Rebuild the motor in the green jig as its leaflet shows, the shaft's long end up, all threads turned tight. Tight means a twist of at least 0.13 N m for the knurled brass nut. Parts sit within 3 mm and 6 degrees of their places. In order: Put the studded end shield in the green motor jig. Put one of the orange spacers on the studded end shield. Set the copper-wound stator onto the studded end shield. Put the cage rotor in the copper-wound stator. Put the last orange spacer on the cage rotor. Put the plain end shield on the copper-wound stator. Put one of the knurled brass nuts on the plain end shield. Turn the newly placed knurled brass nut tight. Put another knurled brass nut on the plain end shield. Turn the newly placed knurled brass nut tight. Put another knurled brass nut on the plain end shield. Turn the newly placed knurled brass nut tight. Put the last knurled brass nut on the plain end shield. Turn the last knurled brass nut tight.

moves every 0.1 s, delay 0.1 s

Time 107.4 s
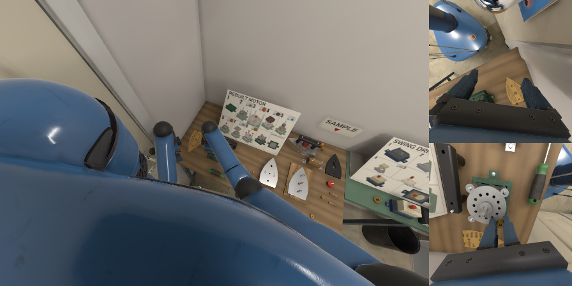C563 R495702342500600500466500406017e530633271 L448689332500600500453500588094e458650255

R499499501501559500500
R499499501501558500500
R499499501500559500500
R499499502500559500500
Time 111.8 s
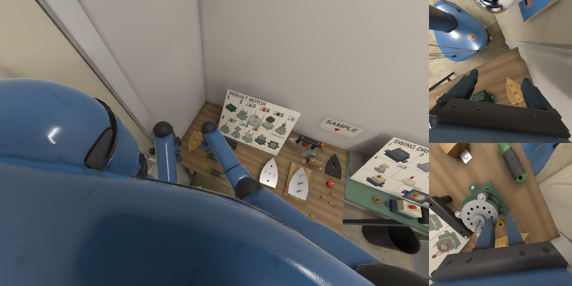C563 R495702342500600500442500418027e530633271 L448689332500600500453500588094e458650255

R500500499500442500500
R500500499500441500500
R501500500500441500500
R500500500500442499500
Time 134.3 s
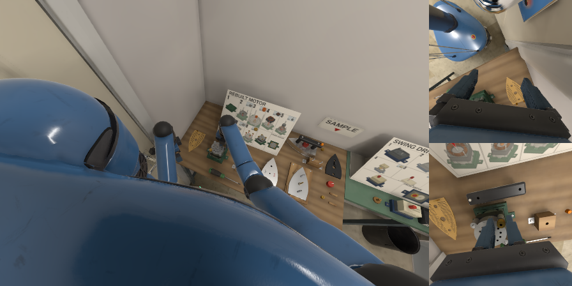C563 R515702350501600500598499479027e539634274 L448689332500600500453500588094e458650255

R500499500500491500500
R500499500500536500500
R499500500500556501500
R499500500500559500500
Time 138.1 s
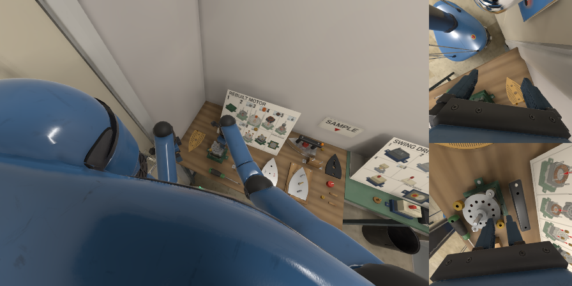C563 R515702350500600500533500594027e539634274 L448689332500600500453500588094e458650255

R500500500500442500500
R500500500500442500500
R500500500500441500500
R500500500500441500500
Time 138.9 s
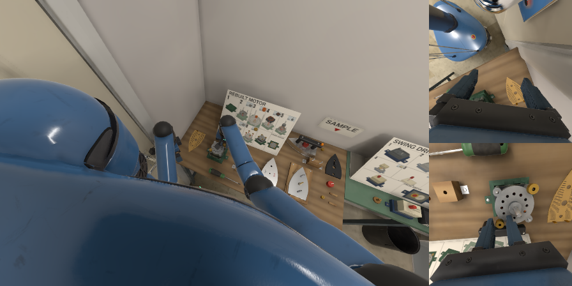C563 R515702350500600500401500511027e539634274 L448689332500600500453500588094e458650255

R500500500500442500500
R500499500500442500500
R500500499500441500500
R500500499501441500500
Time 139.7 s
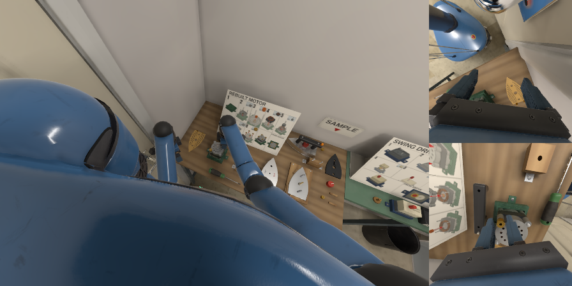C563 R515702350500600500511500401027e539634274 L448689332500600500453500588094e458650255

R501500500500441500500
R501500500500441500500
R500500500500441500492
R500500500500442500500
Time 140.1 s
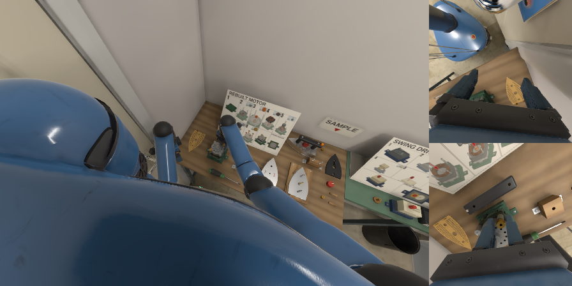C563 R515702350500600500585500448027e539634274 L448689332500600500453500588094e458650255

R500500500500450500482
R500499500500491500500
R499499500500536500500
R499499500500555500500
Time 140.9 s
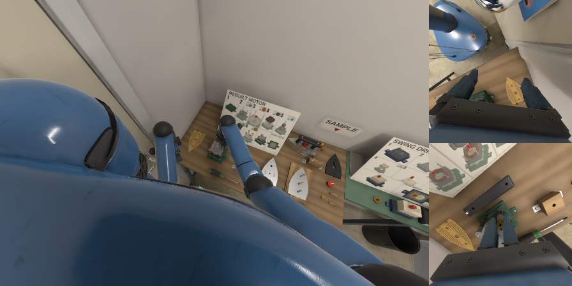C563 R515702350500600500548500412016e539634274 L448689332500600500453500588094e458650255

R499499500500559500500
R499499500500559500500
R499499500500558500500
R499499501500558500500
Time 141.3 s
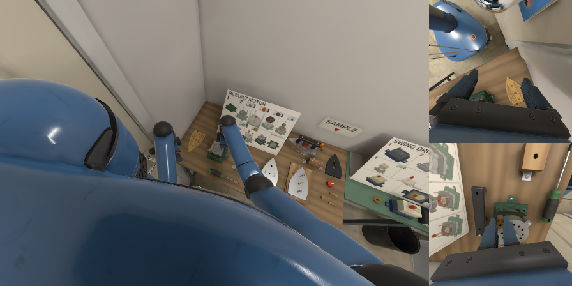C563 R515702349500600500461500408016e539634274 L448689332500600500453500588094e458650255

R499499501500559500500
R499499501501559500500
R499499501501559500500
R499499501500559500500
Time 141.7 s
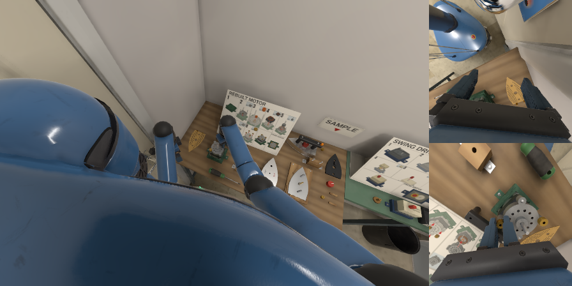C563 R515702349500600500404500474016e539634274 L448689332500600500453500588094e458650255

R499499501500558500500
R499499501500558500500
R500499501500558500500
R500499501501559500500
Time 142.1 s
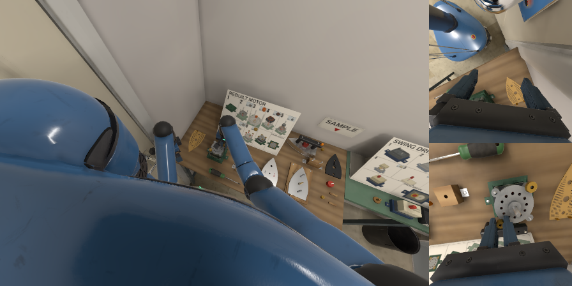C563 R515702349500600500419500559016e539634274 L448689332500600500453500588094e458650255

R500499501501559500500
R500499501500559500500
R500499501500559500500
R500499501500558500500
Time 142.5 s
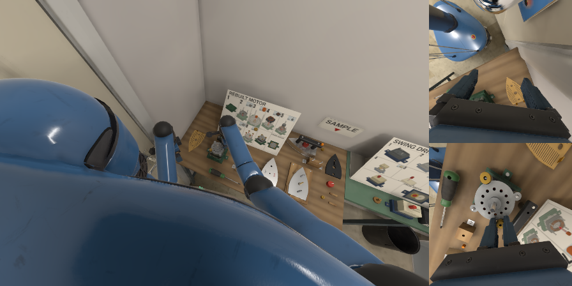C563 R515702350500600500496500600016e539634274 L448689332500600500453500588094e458650255

R500499500500559500508
R500499500500559500500
R500499500500550500511
R500499500500509500500
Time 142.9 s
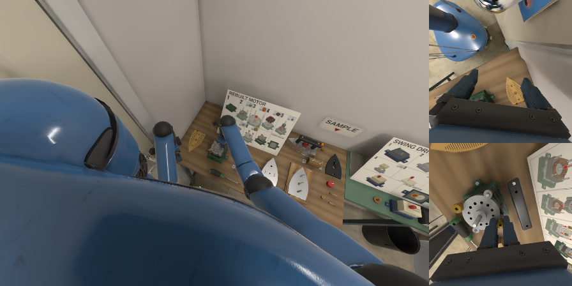C563 R515702350500600500580500561020e539634274 L448689332500600500453500588094e458650255

R500500500500465500500
R500500499500445500500
R500500499500441500500
R500500500500441500500
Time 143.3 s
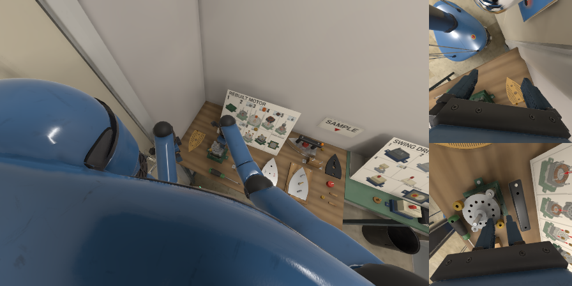C563 R515702350500600500534500594027e539634274 L448689332500600500453500588094e458650255

R500500500500441500500
R500500500500441500500
R500500499500441500500
R500500499500442500500
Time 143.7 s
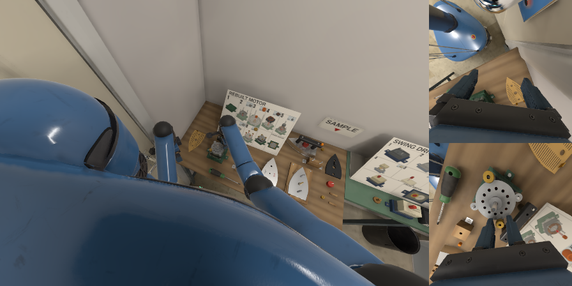C563 R515702350500600500437500578027e539634274 L448689332500600500453500588094e458650255

R500500500500442500500
R500500500500441500500
R500499500500441500500
R500499500500442500500
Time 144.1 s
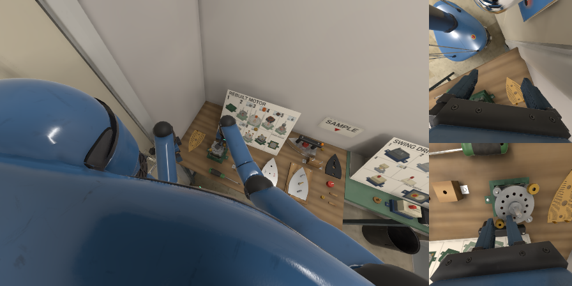C563 R515702350500600500401500510027e539634274 L448689332500600500453500588094e458650255

R500500500500442500500
R500500500500441500500
R500499500500441500500
R500499500500442499500
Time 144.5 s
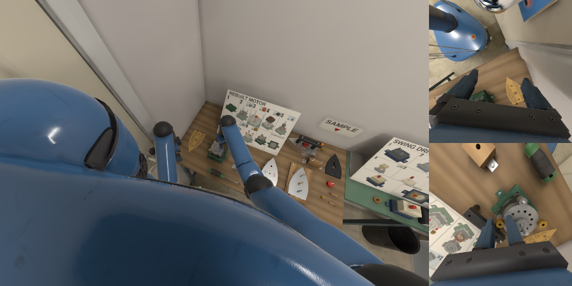C563 R515702350499600500438499421027e539634274 L448689332500600500453500588094e458650255

R500500500501442500500
R500500499500441500500
R501500499500441500500
R500500500500441500500
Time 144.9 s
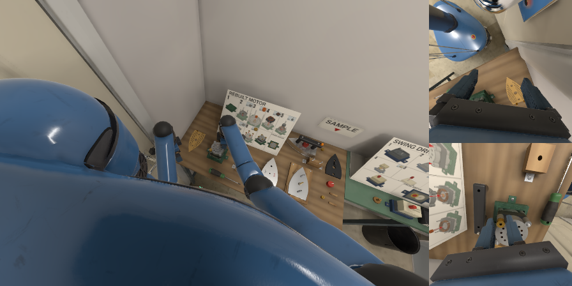C563 R515702349500600500512500401027e539634274 L448689332500600500453500588094e458650255

R500500500500442500500
R500499500500442500500
R500499500500441500482
R500500500500441500500
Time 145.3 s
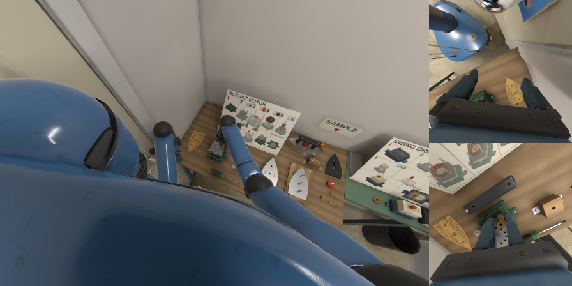C563 R515702350500600500585500447027e539634274 L448689332500600500453500588094e458650255

R500500500500445500500
R500500500501466500500
hold
R500500500500499500500
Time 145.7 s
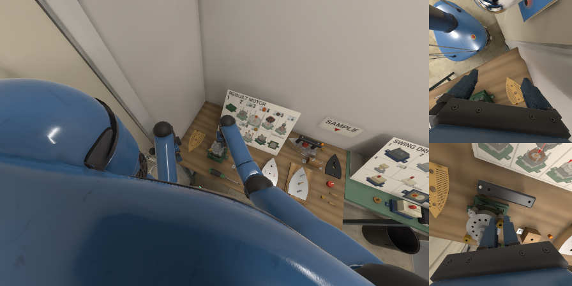C563 R515702350500600500600500508016e539634274 L448689332500600500453500588094e458650255

hold
R500500500500500500500
R500500500500500500504
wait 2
R500500500500525500500
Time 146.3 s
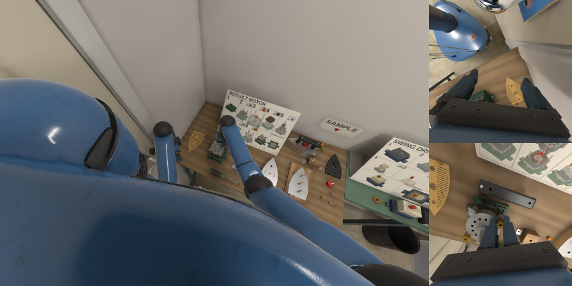C563 R515702350500600500600500509016e539634274 L448689332500600500453500588094e458650255

R500500500500550500500
R499500500500558500500
R499500500500558500500
R499500500500559500500
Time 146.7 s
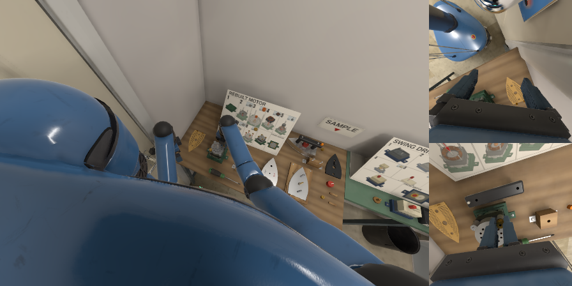C563 R515702350500600500574500433016e538634274 L448689332500600500453500588094e458650255

R499500500500559500500
R499500500500558500500
R499500500500558500500
R499500500500559500500
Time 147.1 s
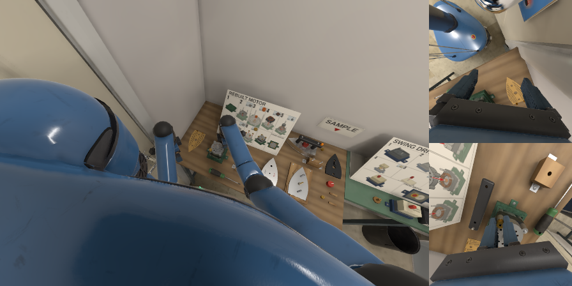C563 R515702350500600500494500400016e539634274 L448689332500600500453500588094e458650255

R499500500501559500500
R499500501501558500500
R499500501500558500500
R499500501500559501500
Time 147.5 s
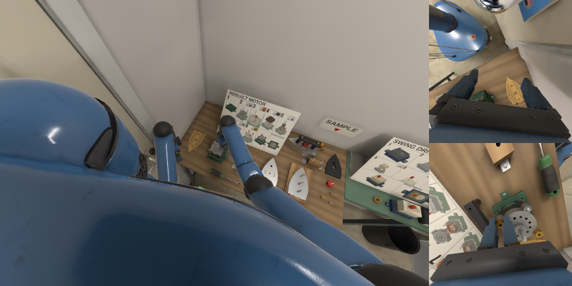C563 R515702350500600500412500452016e539634274 L448689332500600500453500588094e458650255

R499500501501559501500
R499500501501559500500
R499500501500559500500
R499500501500558500500
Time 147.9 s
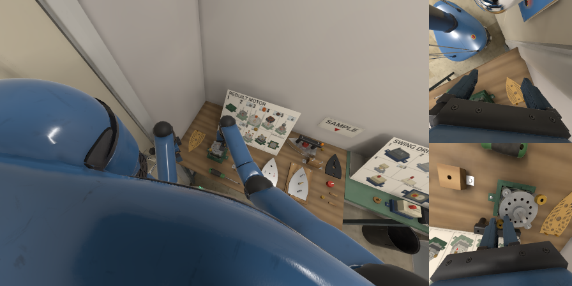C563 R515702349500600500404500529016e539634274 L448689332500600500453500588094e458650255

R500500501500558500500
R500500501501559500500
R500500501501559500500
R500500501500558500500
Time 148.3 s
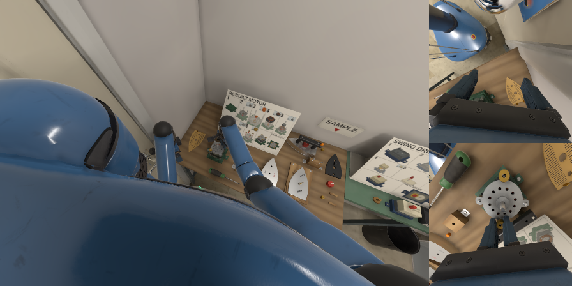C563 R515702349500600500463500593016e539634274 L448689332500600500453500588094e458650255

R500500501500559500500
R500500501501559500500
R500499500501559500508
R500500500500559500500
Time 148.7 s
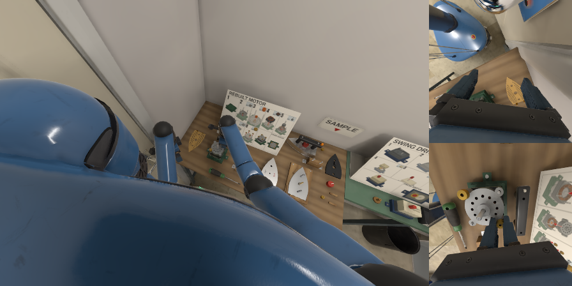C563 R515702350500600500550500587016e539634274 L448689332500600500453500588094e458650255

R500500500500550500511
R500500500501508500500
R500500500500464500500
R500499500500445500500
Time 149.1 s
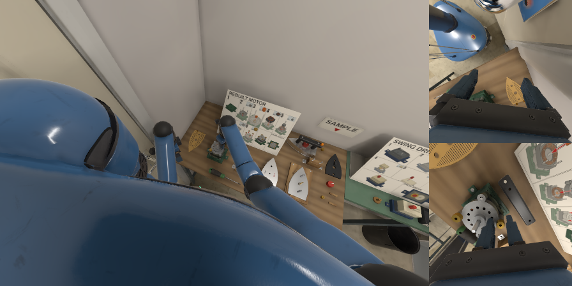C563 R515703350500600500562500578027e539634274 L448689332500600500453500588094e458650255

R500499500500442500500
R500500499500442500500
R500500499500441500500
R500500500500441500500
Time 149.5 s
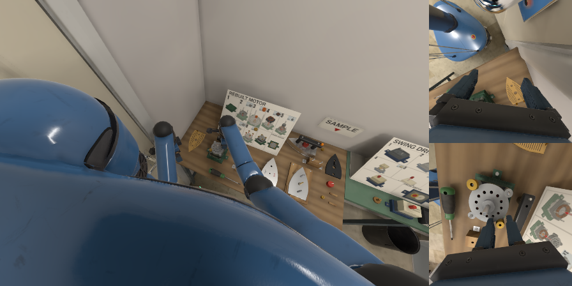C563 R515702350500600500477500597027e539634273 L448689332500600500453500588094e458650255

R500500500500442500500
R500500500500442500500
R500500500500441500500
R500499500500441500500
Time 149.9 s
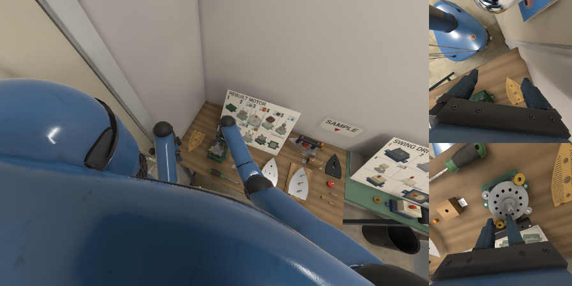C563 R515703350500600500410499543027e539634274 L448689332500600500453500588094e458650255

R500499500500442500500
R500500499500442499500
R500500499500441499500
R500500500500441500500
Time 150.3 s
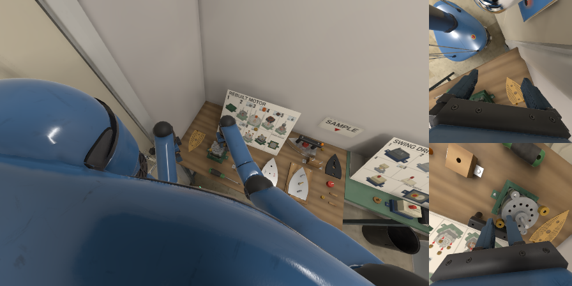C563 R515702349500600500410500456027e539634274 L448689332500600500453500588094e458650255

R500500500500441500500
R500500500500441500500
R500499500500441500500
R500499500500442500500
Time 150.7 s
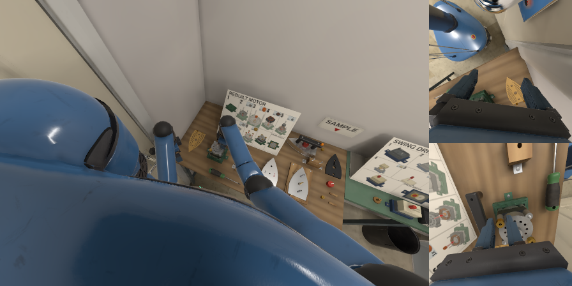C563 R515702350500600500479500402027e539634274 L448689332500600500453500588094e458650255

R500500500500442500500
R500500500500441500500
R500499500500441500500
R500500500500441500500
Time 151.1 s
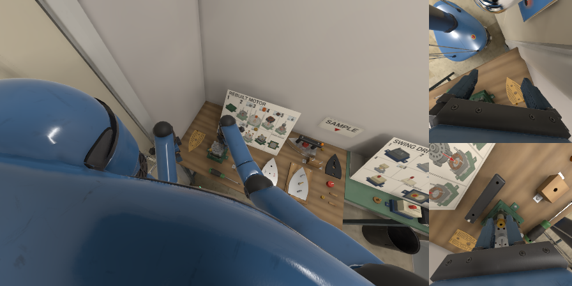C563 R515702350500600499563500423027e539634274 L448689332500600500453500588094e458650255

R500500500501442500492
R500500499501442500500
R500500499500449500482
R500499500500491500500
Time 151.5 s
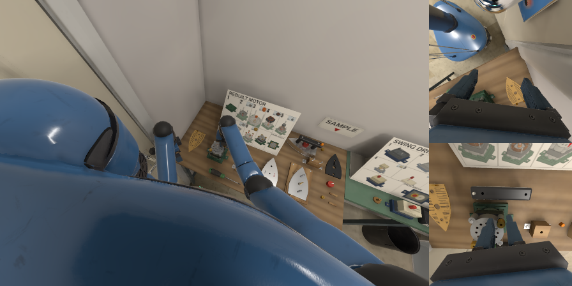C563 R515703349500600500600500496027e539634274 L448689332500600500453500588094e458650255

R501499500500536500500
R500500500500555500500
R499500500500559500500
R499500500500559500500
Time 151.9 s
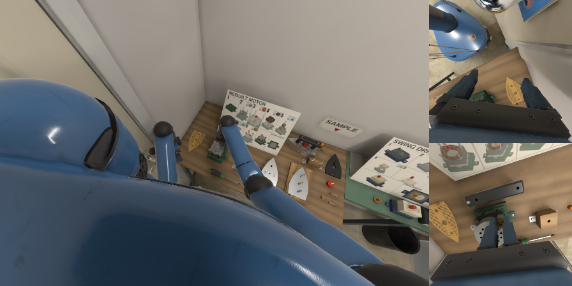C563 R515702350500600500574500433016e539634274 L448689332500600500453500588094e458650255

R499500500500558500504
R499500500500559500500
R499500500500559500500
R499500500500558500500
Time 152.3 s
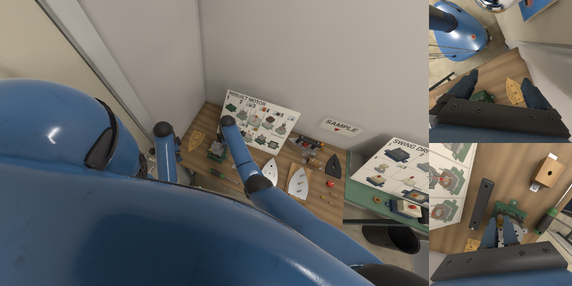C563 R515702350500600500493500400016e539634274 L448689332500600500453500588094e458650255

R499500500500558500500
R499500500500559500500
R499500501500559500500
R499500501500559500500
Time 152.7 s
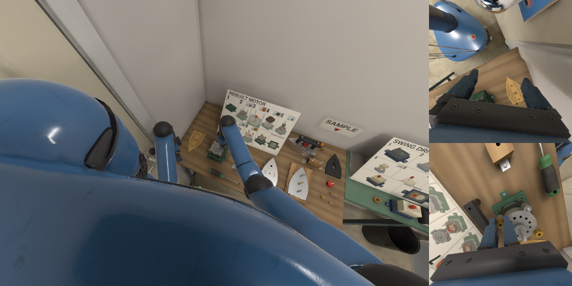C563 R515703350500600500418500443016e539634274 L448689332500600500453500588094e458650255

R499500501501559500500
R499500501501558500500
R499500501500558500500
R499500501500559500500
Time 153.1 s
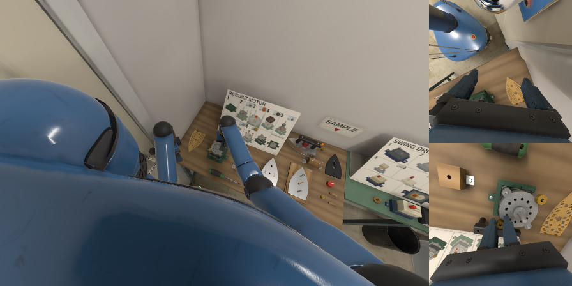C563 R515703350500600500404500528016e539634274 L448689332500600500453500588094e458650255

R499500501500559500500
R500500501501559500500
R500500501501559500500
R500500501500559500500
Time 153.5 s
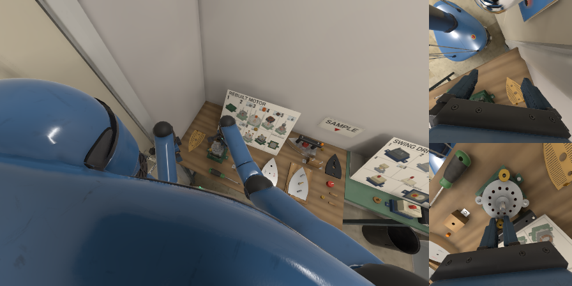C563 R515703350500600500474500597016e539634274 L448689332500600500453500588094e458650255

R500500501500559500500
R500500501501558500500
R500500500501558500511
R500500500500559500500
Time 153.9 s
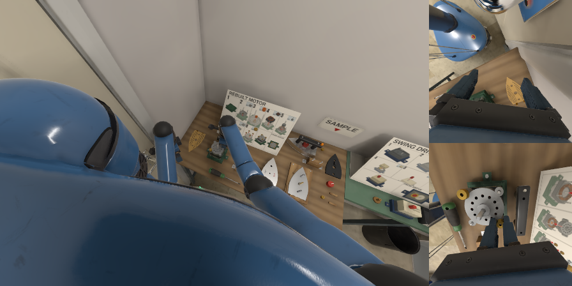C563 R515703350500600500549500587016e539634274 L448689332500600500453500588094e458650255

R500500500500555500500
R500500500501534500500
hold
hold
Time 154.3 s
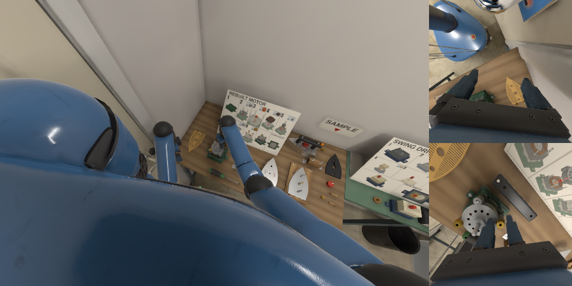C563 R515703350500600500587500550027e539634274 L448689332500600500453500588094e458650255

R500499500500500500500
hold
hold
R500500500
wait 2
R500500500500475500500
R500500500500450500500
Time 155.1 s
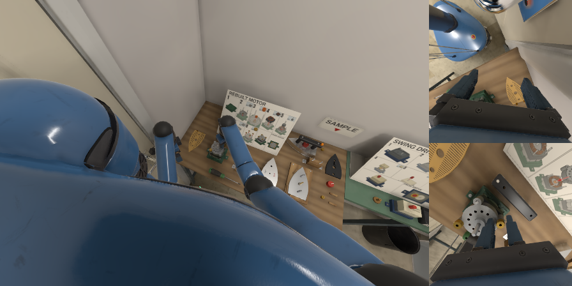C563 R515703350500600500578500563027e539634274 L448689332500600500453500588094e458650255

R500500500500442500500
R500499500500442500500
R500499500500442500500
R500500500500441500500
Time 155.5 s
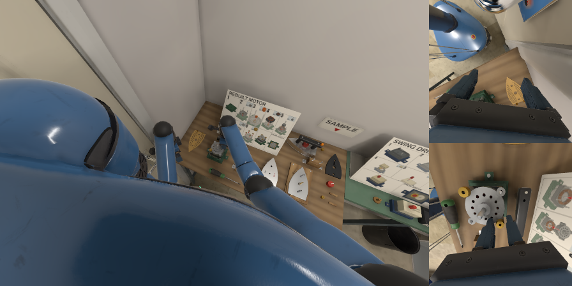C563 R515702350500600500500500600027e539634274 L448689332500600500453500588094e458650255

R500500499500441500500
R500500499500441500500
R500500500500441500500
R500500500500441500500
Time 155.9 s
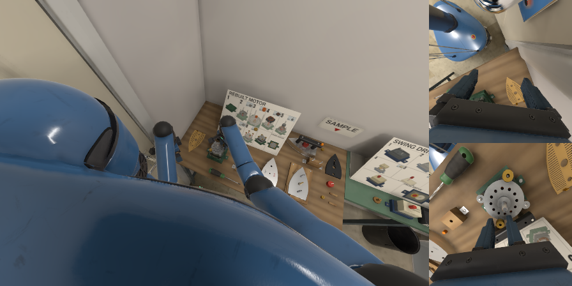C563 R515703350500600500415499553027e539634274 L448689332500600500453500588094e458650255

R500499500500442500500
R500499500500442499500
R500500500500442500500
R500500499500441500500
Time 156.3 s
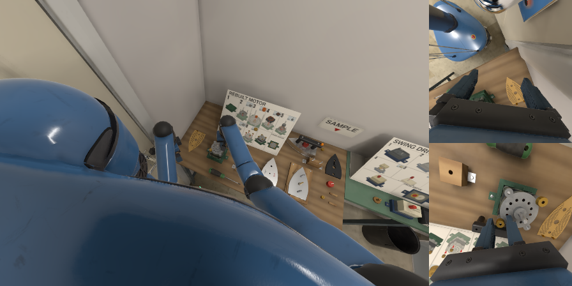C563 R515703350500600500403500478027e539634274 L448689332500600500453500588094e458650255

R500499500500441500500
R500500500500441500500
R500500500500442500500
R500500500500442500500
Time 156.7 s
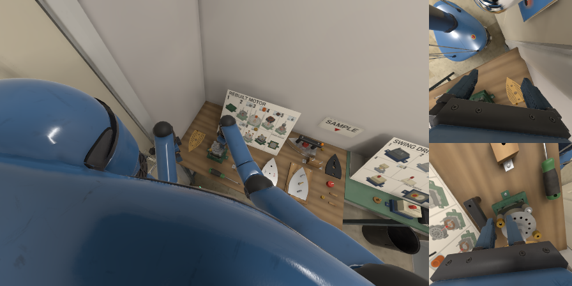C563 R515703350500600500467500405027e539634274 L448689332500600500453500588094e458650255

R500499500500441500500
R500500500500441500500
R500500499501442500500
R500500499501442500500
